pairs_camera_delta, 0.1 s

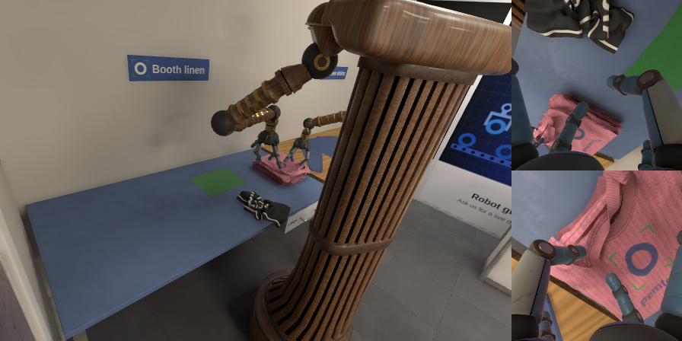R 299 -66 1884, -24 90 37, -67 -42 60, 53, tips 0 -36 179, 146 0 157, 0 36 179, -146 0 157. L 55 -72 1560, -15 88 46, -83 15 -54, 51, tips 0 35 179, 146 0 157, 0 -35 179, -146 0 158. Base. Camera 1703, 14 -87 -47

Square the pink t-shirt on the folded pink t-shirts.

R: position x=-2 y=+11 z=+6 rotation rx=+0.3 ry=+0.0 rz=+0.0 grip=+1 thumb thumb_x=+0 thumb_y=+0 thumb_z=+0 index index_x=+1 index_y=+0 index_z=+0 middle middle_x=+0 middle_y=+0 middle_z=+0 ring ring_x=+0 ring_y=+0 ring_z=+0 | L: position x=+0 y=-1 z=+0 grip=-1 thumb thumb_x=+0 thumb_y=+0 thumb_z=+0 index index_x=+0 index_y=+0 index_z=+0 middle middle_x=+1 middle_y=+0 middle_z=+0 | base forward=+0 left=+0 turn_left=+0.0
